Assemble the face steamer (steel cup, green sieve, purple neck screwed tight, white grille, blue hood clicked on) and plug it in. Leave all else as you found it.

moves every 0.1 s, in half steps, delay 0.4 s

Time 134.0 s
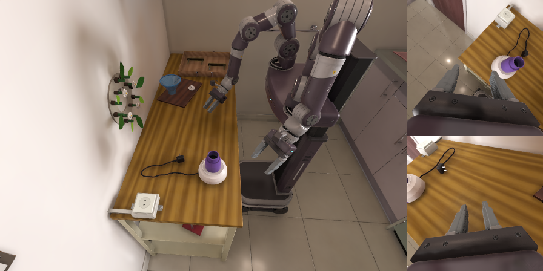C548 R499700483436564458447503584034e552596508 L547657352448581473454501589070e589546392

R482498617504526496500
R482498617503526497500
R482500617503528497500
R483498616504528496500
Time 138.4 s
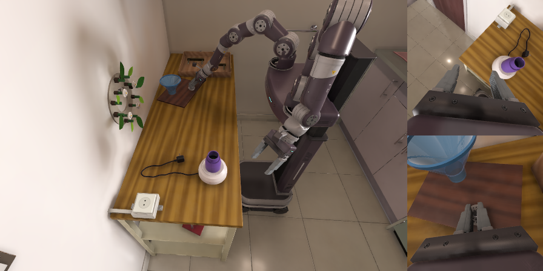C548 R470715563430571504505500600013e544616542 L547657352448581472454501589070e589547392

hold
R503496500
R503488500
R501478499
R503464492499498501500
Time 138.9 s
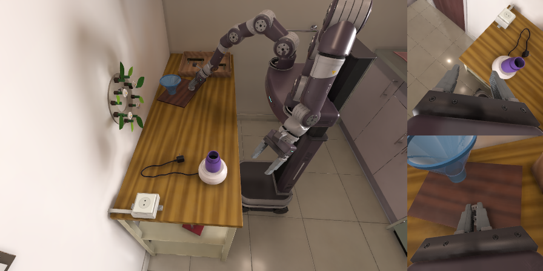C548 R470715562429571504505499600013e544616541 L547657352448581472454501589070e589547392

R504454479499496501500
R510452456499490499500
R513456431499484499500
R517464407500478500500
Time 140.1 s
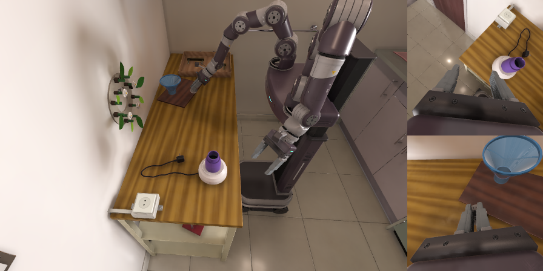C548 R478697523432571482474500597013e548595525 L547657352449581472454501589070e589547392

R527478383499470499500
R525478381500472500500
R525478381499472501500
R527478383497472500500
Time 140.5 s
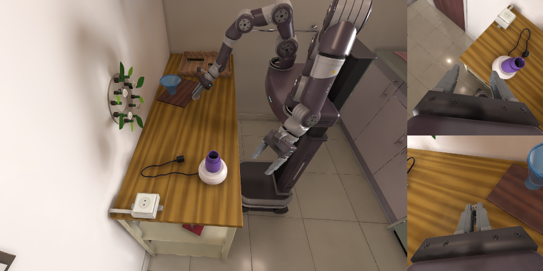C548 R482694502435571471459499591013e549590515 L547657352449581472454501589070e589547392

R527478385499472499500
R527478385500472500500
R525476384499470501500
R527478385497472500500
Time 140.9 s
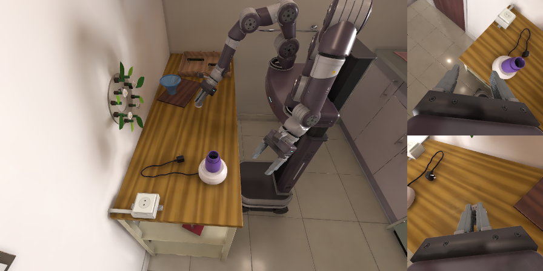C548 R488689478442570459442499581013e551586504 L547657351449581472454501589070e589547392

R527478385499472499500
R528478384500472500500
R527476385499472501500
R527476385497472500500
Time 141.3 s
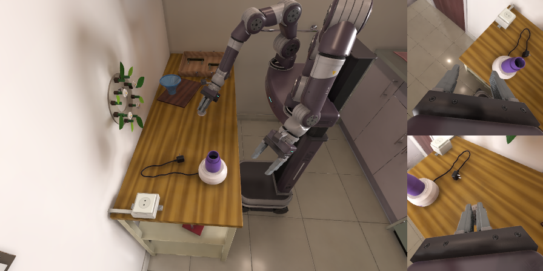C548 R494684451452571448426499567013e553583493 L547657351449581472454501589070e589547392

R527476385499472499500 L501498501
R528478387500472500500
R528478387499472501500
R527476388497472500500
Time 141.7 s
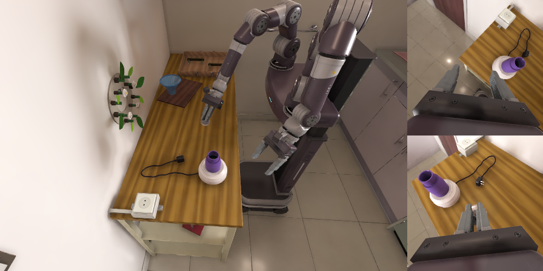C548 R498680430461570440416499554013e554582482 L547657351449581472454501589070e589547392

R525478393499474499500
R523486409500478500500
R520494426499482501500
R513500453499488501500
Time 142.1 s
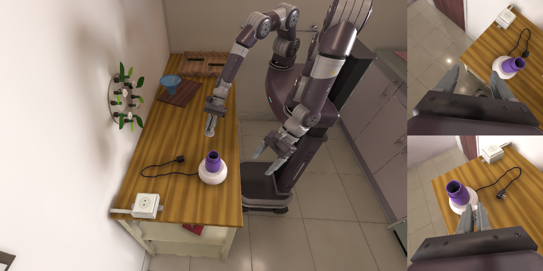C548 R505676404476570433406500534013e554581471 L547657351448581472454501589070e589547392

R507502476499492501500
R503500492
hold
R501498501
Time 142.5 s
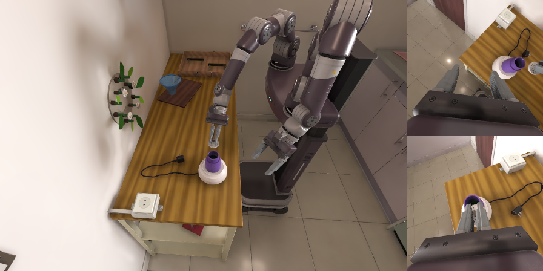C548 R508675391482571431403499524013e553583463 L547657351449581472454501589070e589547392

hold
hold
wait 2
R501498504
hold
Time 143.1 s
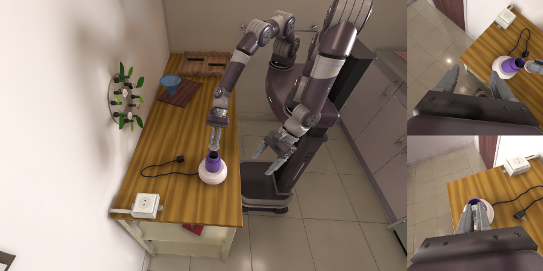C548 R508675390483570431403499523013e553584462 L547657351448581472454501589070e589547392

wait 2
R501500496
R501502487
R499504476
R496506467500500500500
R497512472
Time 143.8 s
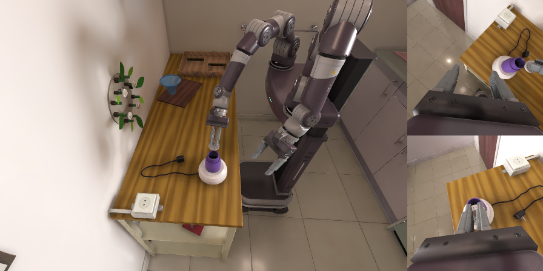C548 R508675390483570431403499523013e552584462 L547657351448581472454501589070e589547392

R499514479500500500500
R500518492
R501518499
R503516503
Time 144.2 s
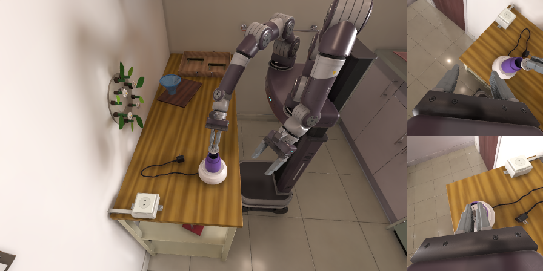C548 R507677385484571431403499522013e552588459 L547657351448581472454501589070e589547392

R503510503
hold
hold
R501500501500500500521
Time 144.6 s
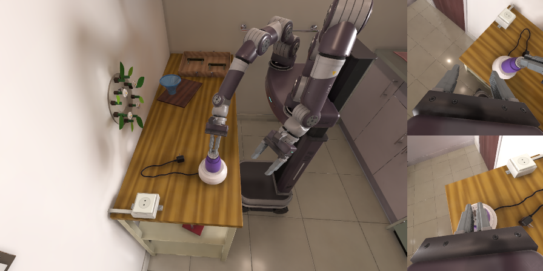C548 R507682382484571431403500522013e551592457 L547657351448581472454501589070e589547392

hold
hold
R503498503
hold
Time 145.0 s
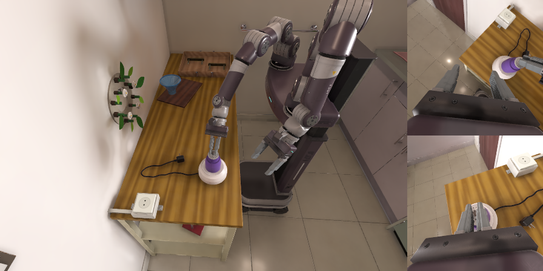C548 R507682382484571431403500522015e551592457 L547657351448581472454501589070e589547392

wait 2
R503492508
R504486516
R504478533500502500500
R503476548500506500540
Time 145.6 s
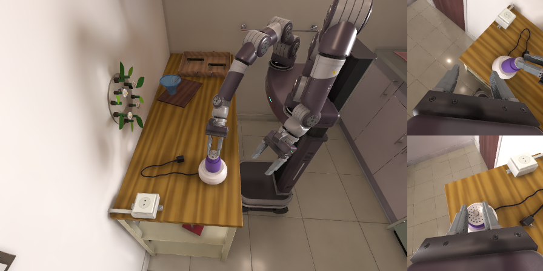C548 R507682382484571431403500522034e551592457 L547657351448581472454501589070e589547392

R496480569497510503540
R487490583496516504540
R476506598496522504519
R469518607497528506500
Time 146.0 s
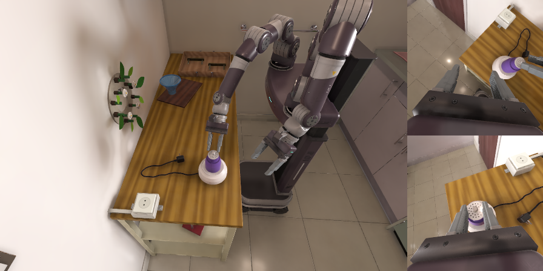C548 R507678390482570431403499525051e552587461 L547657351448581472454501589070e589547392

R466524610496530507500
R465524609496530507500e503516551
R465524612496530507500e499516547
R465524612497530508500e496516547 Le499500496
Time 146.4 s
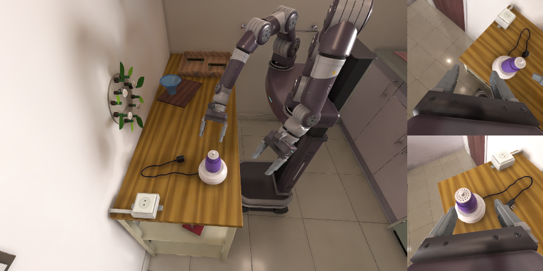C548 R502679407470568433408497538086e554585472 L547657351448581472454501589070e589547392

R465524612497530508500
R465524612496530507500
R465524612494530508500
R465524612496530510500
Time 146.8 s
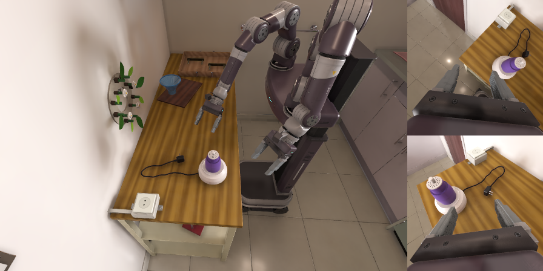C548 R495684429453563438418494557086e554589482 L547657351448581472454501589070e589547392

R465524615497530508500
R465524615496530507500
R466522613494530508500
R467524615494532508500
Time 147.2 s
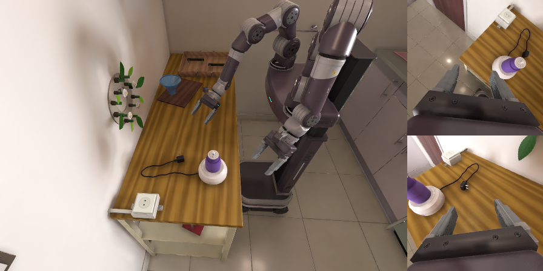C548 R487689451438558447431493572086e552594491 L547657351448581472454501589070e588546392

R466524616497532508500
R466522613497530508500e501542544
R466522613496530507500e503544545 Le500500497
R469522616494532508500
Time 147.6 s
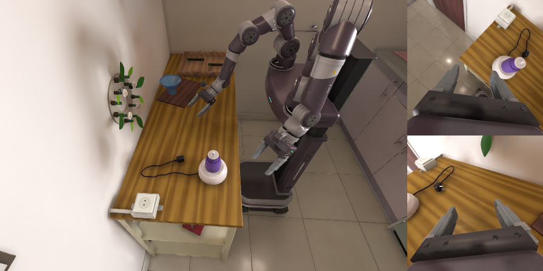C548 R479695477424552461451492587086e550600501 L547657351448581472454501589070e588546392

R469522616494532508500
R469524616496532507500e501550541 Le499500499
R467522615496530507500e506552537 Le497500497
R470522615496530507500e508556534 Le497500497
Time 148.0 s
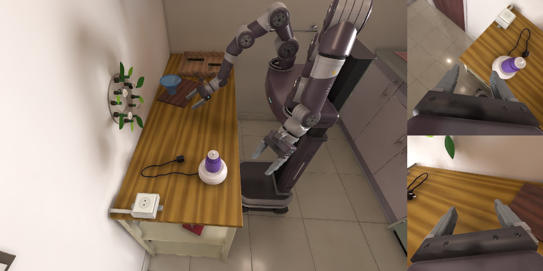C548 R472699497416548474467493594086e549608511 L547657351448581472454501589070e588546391

R470522615497532508500
R470522615496532507500
R469524610496530507500
R466524602496526507500
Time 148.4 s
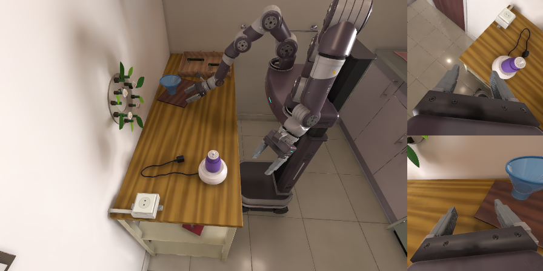C548 R465704521410543491488496599086e550619519 L547657351448581472454501589070e588546391

R466522582497522506500
R465518561499516504500
R472512534500510503500e496540504 Le499500499
R480508514
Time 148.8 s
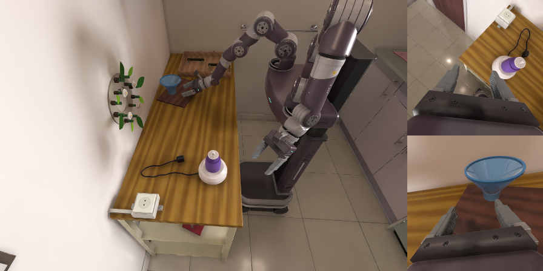C548 R457710545408538509510499600086e548630526 L547657352448581472454501589070e588546391

R492502503
hold
hold
hold
